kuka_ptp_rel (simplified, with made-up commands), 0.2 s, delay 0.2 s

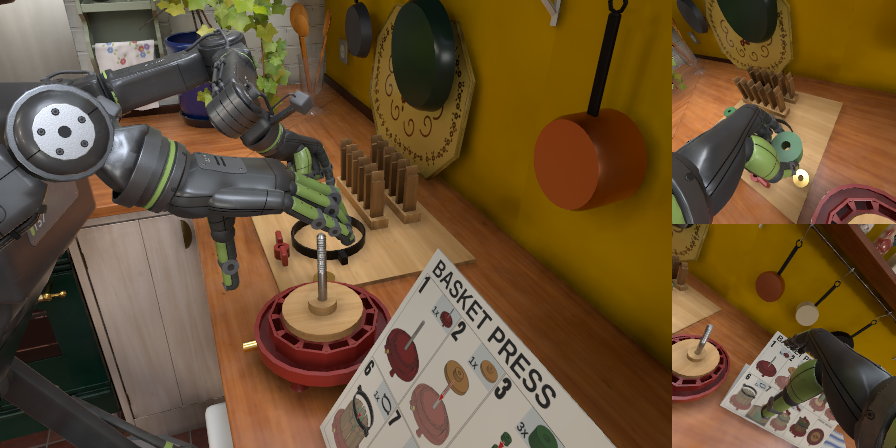R joints 116 76 -86 117 -94 62 -153, 478 -281 1223, 31 11 -94, 89 32 33, 96, tips 15 -12 123, 21 106 124, 4 106 125, -13 107 122, -28 104 102. L joints 103 23 -95 107 62 -107 152, 521 93 1095, 39 -17 -91, -41 -91 0, 27, tips 15 -17 124, 14 -74 125, 7 -45 62, -10 -42 56, -22 -42 51. Torso joints 453. Base. Camera 519 -701 1502, 2 86 -51, 100 -3 -1

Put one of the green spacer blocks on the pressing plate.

L: PTP_REL {A1 3.33, A2 -7.54, A3 0.53, A4 -6.70, A5 2.92, A6 2.43, A7 -3.72}
L: GRIP(12.2)
